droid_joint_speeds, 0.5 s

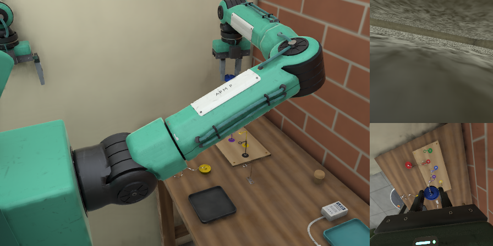R joints 12 112 -11 88 112 -93 4, 426 -679 254, -1 1 -100, -18 -98 0, 38. L joints 100 7 -72 79 -84 111 -106, 576 -48 292, 0 0 -100, 0 -100 0, 110. Torso joints 571. Camera -412 -194 709, 78 -30 -55, -38 -93 -3

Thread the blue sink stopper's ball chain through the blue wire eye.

[-0.14, 0.03, -0.03, 0.43, 0.00, 0.32, 0.94, 0.71, 0.00, 0.00, 0.00, 0.00, 0.00, 0.00, 0.00, 0.00, -0.001]
